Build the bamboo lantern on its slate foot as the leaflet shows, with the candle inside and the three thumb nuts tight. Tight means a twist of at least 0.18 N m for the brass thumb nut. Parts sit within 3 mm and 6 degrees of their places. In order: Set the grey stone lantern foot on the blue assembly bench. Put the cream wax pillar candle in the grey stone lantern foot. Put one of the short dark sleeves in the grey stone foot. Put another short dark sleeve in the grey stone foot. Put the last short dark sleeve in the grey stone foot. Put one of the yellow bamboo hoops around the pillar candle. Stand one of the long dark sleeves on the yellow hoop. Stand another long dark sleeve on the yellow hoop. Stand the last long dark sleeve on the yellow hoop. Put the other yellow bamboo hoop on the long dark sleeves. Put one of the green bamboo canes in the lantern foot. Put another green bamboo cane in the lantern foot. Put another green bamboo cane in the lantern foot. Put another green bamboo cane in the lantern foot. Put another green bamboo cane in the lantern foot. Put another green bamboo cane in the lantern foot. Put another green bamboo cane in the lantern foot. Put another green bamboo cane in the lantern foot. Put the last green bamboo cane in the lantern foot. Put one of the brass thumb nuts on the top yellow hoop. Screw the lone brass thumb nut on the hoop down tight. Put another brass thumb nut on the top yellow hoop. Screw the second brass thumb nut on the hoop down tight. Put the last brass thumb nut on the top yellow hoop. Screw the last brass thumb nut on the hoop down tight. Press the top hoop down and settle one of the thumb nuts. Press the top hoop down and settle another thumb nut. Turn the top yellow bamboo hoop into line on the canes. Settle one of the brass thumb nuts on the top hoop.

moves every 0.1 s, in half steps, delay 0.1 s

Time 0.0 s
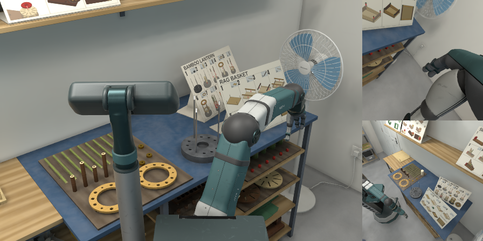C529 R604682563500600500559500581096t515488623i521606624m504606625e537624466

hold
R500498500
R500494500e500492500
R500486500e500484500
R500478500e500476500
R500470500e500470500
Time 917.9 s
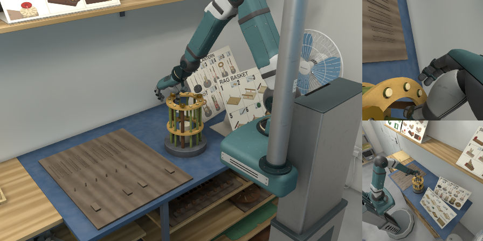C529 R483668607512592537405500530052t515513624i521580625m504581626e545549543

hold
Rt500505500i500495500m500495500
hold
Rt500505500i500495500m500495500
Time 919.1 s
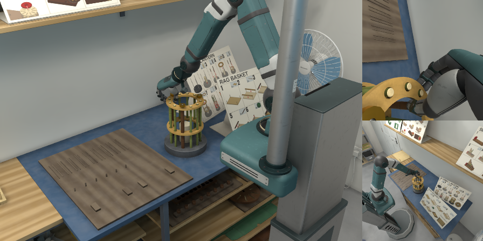C529 R483668608512592537405500531027t515525625i521566626m505567626e544549544

Rt500505499i500496499m500497499
Rt501516495i500490496m500494497
Rt502525491i500483494m500490496
Rt503528490i499482493m500489496
Ri499482494m500489496
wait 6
R502498500
hold
hold
R502498504498502500500
R502498510496506502500
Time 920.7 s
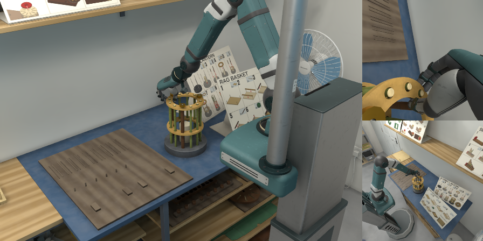C529 R483668607512592537405500531022t515527624i521564625m504566625e544549544

R501498518494510502500
R501498526492512502500
R504498534490516504500
R506498536490520506500
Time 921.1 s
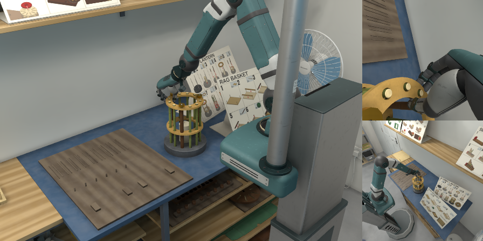C529 R483668609513594532407500536023t516527624i522564625m504566625e544550545

R510498540488522507500
R512498539488524507500
R514500537486524507500
R514498535488524509500
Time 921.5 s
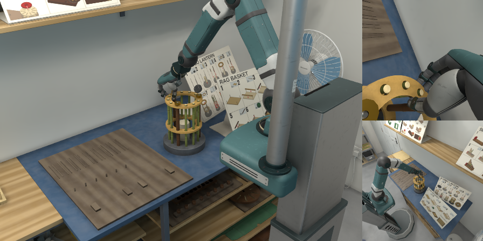C529 R483668616513597522413500549022t517528624i522565626m504566625e543552548

R516498535488526509500i498480492
R520500535488526509500
R519500531490522508500
R517500525492520506500
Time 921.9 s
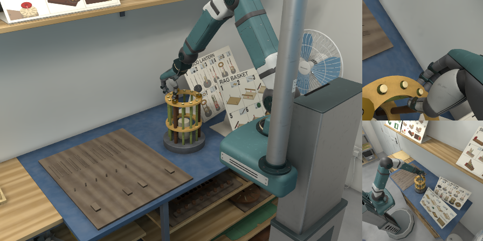C529 R485668623510599512423500564022t516528624i521565625m504566625e544553552

R517498519494516506500
R515500515496512504500
R512500507
R510498502498504500500
